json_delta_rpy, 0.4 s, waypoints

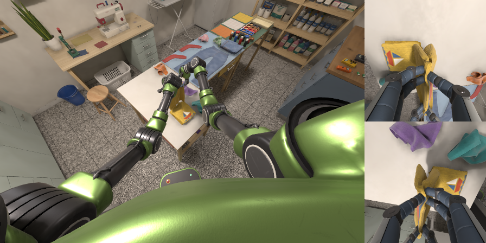R 757 -180 1085, 6 19 -98, -76 -63 -17, 0, tips 0 -8 145, 12 8 145, -12 7 147. L 698 -75 1084, 19 -5 -98, 90 41 16, 1, tips 0 11 144, 12 -8 146, -12 -7 147. Base. Head -14 63. Camera 98 -17 1791, 44 -11 -89, -25 -97 0

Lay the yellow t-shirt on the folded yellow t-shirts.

{"right": {"position": {"x": 30.9, "y": 19.5, "z": -35.9}, "rotation": {"roll": 2.0, "pitch": -4.8, "yaw": -2.8}, "thumb": {"thumb_x": 0.0, "thumb_y": 24.9, "thumb_z": -14.7}, "index": {"index_x": 0.0, "index_y": -17.9, "index_z": -8.7}, "middle": {"middle_x": 0.0, "middle_y": -23.4, "middle_z": -12.7}}, "left": {"position": {"x": 31.3, "y": 20.3, "z": -36.0}, "rotation": {"roll": 3.6, "pitch": -4.3, "yaw": -0.6}, "grip": 0.00, "thumb": {"thumb_x": 0.0, "thumb_y": -24.3, "thumb_z": -13.5}, "index": {"index_x": 0.0, "index_y": 19.9, "index_z": -10.1}, "middle": {"middle_x": 0.0, "middle_y": 22.4, "middle_z": -12.3}}, "base": {"forward": 0.0, "left": 0.2, "turn_left": 0.0}}
